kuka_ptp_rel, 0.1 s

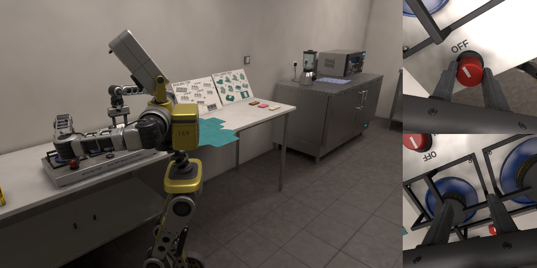R joints 93 78 -84 128 -84 97 -74, 331 -301 162, 0 0 -100, 83 56 0, 50. L joints 82 7 -84 73 81 -93 155, 485 -12 92, 0 0 -100, -100 -1 0, 35. Torso joints 434. Base. Camera -182 1157 702, 4 -93 -37, -100 -3 -3

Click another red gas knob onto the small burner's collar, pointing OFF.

L: PTP_REL {A1 -0.26, A2 -0.05, A3 -0.12, A4 -0.10, A5 -0.20, A6 0.22, A7 -0.04}
L: GRIP(25.0)
